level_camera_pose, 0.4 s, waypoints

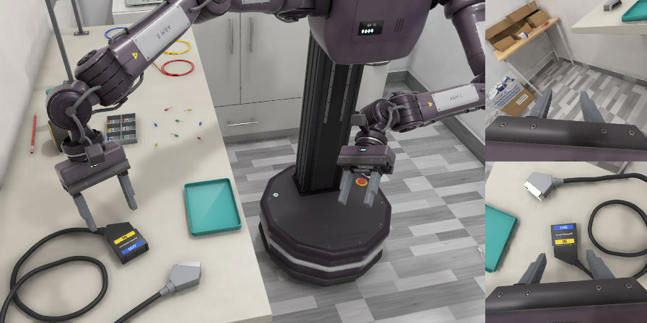R -240 582 532, 22 94 -27, -77 0 -63, 70. L 238 645 629, -33 44 -83, -74 43 52, 48. Camera 1495, 0 65 76, 100 0 0
R440645383522594473423500437070 L560661407467544417426543552048

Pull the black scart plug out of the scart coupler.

R441656382520594472422498437070 L559661407467544417426543552048
